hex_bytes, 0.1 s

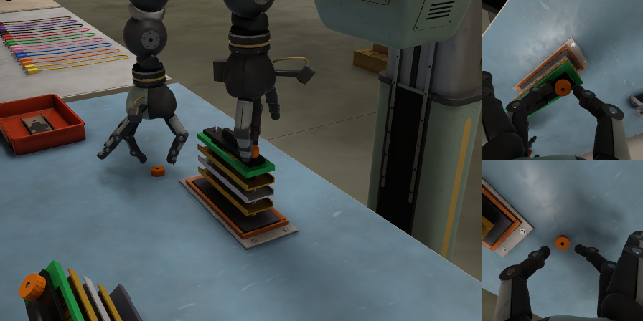R -172 448 929, 0 100 -1, -99 0 10, 39, tips 0 -30 145, 23 101 131, 0 27 146, -23 102 129. L 9 345 754, 0 100 -1, -22 -1 -97, 33, tips 0 26 144, 23 -102 129, 0 -24 146, -23 -102 129. Base. Camera 488, -1 45 90, 100 1 0

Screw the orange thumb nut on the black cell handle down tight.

800800800800800800B068008008008008008008008008008008008008008008007FF7F37BABD3800800800800800800800800800800800800800800800
